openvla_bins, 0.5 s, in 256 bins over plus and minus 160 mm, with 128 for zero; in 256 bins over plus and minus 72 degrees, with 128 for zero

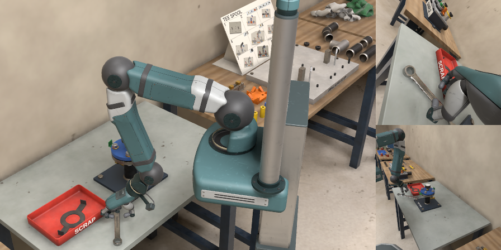R -233 313 1882, -3 70 72, -100 5 -9, 18, tips 17 24 107, 17 69 107, 6 44 74. Base. Camera 1333, 0 -83 -55

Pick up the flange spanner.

121 121 140 132 127 127 30 128 130 129 128 131 129 128 128 128 128 128 128
